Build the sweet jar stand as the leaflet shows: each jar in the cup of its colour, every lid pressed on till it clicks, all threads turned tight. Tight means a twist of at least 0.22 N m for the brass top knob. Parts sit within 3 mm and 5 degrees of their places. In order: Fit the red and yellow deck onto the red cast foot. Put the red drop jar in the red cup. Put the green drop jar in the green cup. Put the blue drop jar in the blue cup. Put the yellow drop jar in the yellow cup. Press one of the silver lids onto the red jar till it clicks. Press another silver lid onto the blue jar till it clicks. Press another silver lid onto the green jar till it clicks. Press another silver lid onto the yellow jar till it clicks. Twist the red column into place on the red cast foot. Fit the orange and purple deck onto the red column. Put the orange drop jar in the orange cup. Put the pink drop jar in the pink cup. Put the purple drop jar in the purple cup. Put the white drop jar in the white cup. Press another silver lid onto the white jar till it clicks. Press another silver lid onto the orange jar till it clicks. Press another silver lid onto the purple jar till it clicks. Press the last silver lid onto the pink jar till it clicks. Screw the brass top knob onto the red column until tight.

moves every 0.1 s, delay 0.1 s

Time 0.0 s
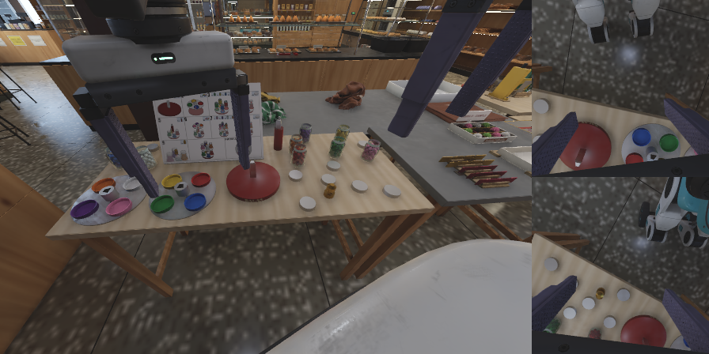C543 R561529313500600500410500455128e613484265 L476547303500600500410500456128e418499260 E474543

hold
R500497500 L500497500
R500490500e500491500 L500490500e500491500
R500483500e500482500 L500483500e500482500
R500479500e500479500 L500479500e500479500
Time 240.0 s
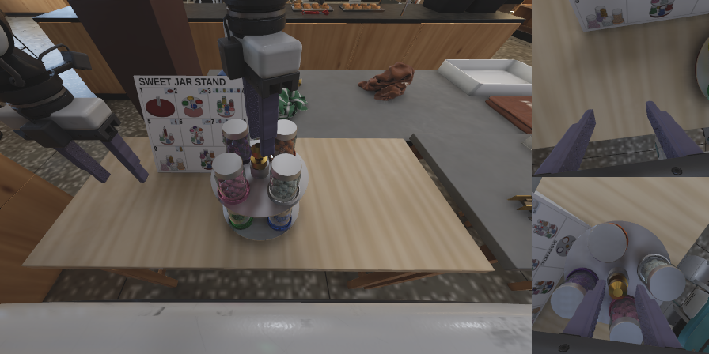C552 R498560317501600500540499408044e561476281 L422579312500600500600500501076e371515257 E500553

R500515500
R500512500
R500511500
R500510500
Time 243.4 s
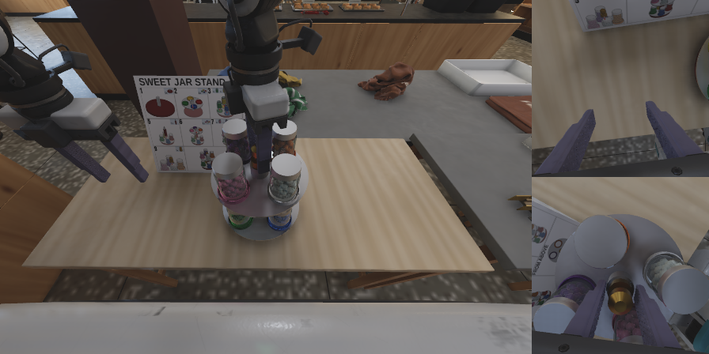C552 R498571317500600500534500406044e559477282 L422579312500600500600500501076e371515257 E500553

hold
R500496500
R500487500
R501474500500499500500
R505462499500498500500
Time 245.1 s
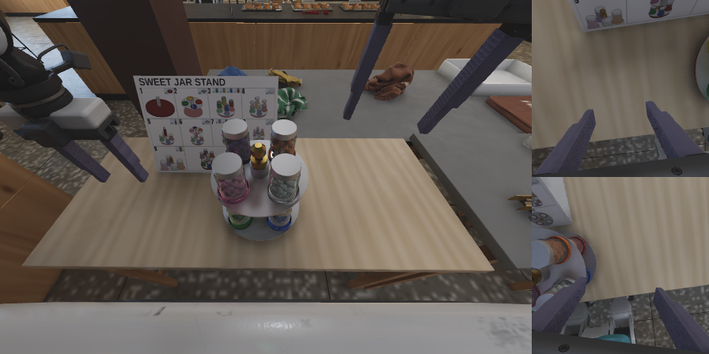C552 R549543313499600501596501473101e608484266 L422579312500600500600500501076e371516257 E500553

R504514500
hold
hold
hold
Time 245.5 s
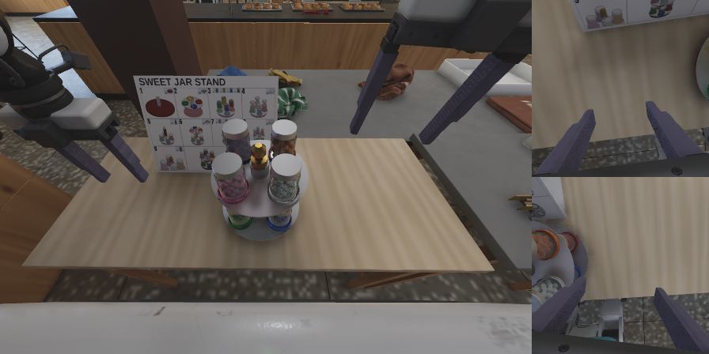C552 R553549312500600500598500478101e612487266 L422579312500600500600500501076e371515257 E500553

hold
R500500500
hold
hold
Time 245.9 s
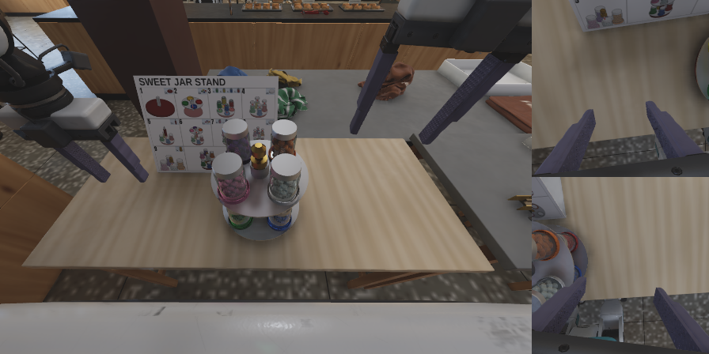C552 R553548312500600500598500478101e611487266 L422579312500600500600500501076e371516257 E500553

hold
hold
hold
hold
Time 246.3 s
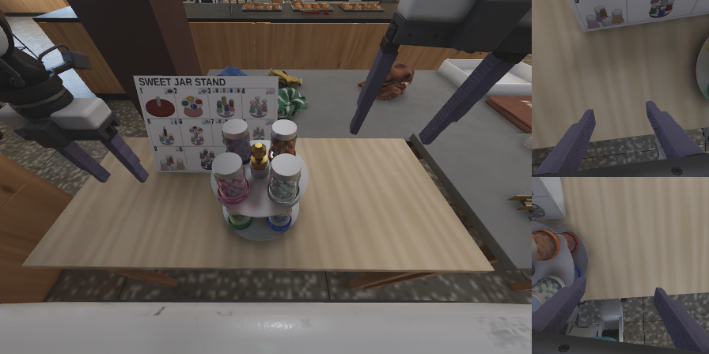C552 R553548312500600500598500478101e611487266 L422579312500600500600500501076e371515257 E500553

done
